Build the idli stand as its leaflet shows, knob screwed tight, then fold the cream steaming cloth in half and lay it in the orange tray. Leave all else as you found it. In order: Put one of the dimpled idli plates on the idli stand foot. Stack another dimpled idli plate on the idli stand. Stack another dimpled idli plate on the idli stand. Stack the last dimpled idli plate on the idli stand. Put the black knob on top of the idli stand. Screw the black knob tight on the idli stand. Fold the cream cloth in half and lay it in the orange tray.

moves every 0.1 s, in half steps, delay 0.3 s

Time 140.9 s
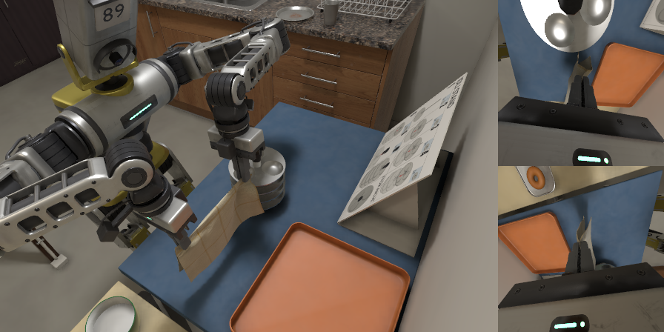C544 R463639336516599496418516555002e389592309 L491639378507598482584484447002e509592456

R516530494 L515528495
R504512498 L506508499
hold
hold
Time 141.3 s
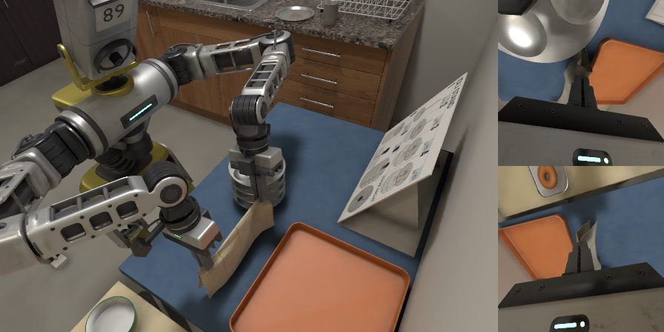C544 R470651333517598486418522553002e396595309 L498651375506595470584479451002e512600461

hold
hold
hold
hold
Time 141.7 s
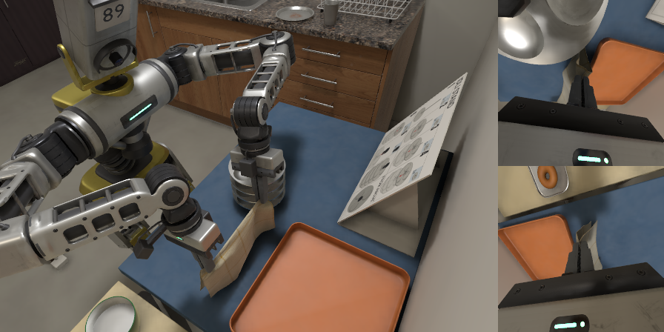C544 R470651333517598486418522553002e396595309 L498651375506595470584479451002e512600461

hold
hold
hold
hold
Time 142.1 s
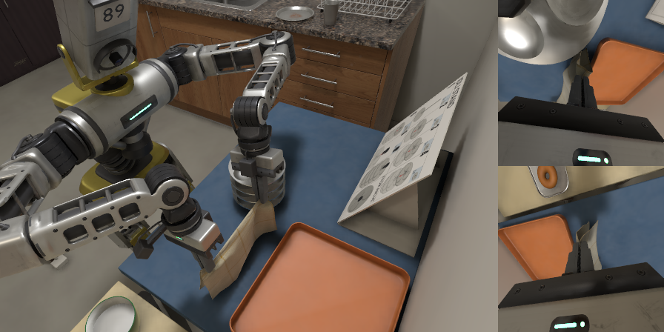C544 R470651333517598487418522553002e395595309 L497651375506595470584479451002e512600461

hold
hold
hold
R500500500
